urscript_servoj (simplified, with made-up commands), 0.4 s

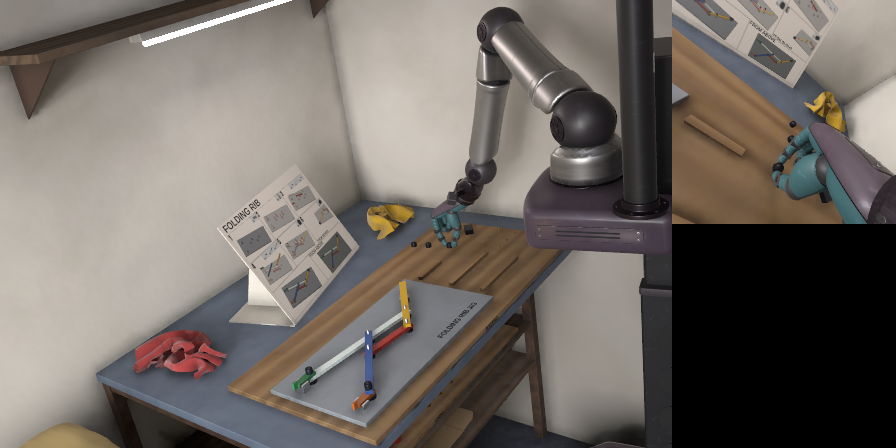R joints 47 67 8 99 -38 -21 4, 486 -270 807, 0 0 -100, 98 -18 0, 4, tips 15 32 124, 16 59 126, 7 44 69, -10 41 61, -22 40 55. Torso joints 797. Base. Camera -252 1378 1661, 50 -77 -38, -86 -47 -18
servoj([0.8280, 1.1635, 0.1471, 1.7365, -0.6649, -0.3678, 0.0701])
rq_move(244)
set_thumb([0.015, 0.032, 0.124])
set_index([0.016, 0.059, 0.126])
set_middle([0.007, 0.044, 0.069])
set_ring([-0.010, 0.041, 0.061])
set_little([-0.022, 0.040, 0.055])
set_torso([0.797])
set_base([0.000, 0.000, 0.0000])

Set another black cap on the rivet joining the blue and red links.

servoj([0.6678, 1.0218, 0.1311, 1.9414, -0.5572, -0.4348, 0.0133])
rq_move(255)
set_thumb([0.016, 0.037, 0.123])
set_index([0.016, 0.054, 0.124])
set_middle([0.006, 0.043, 0.069])
set_little([-0.021, 0.040, 0.055])
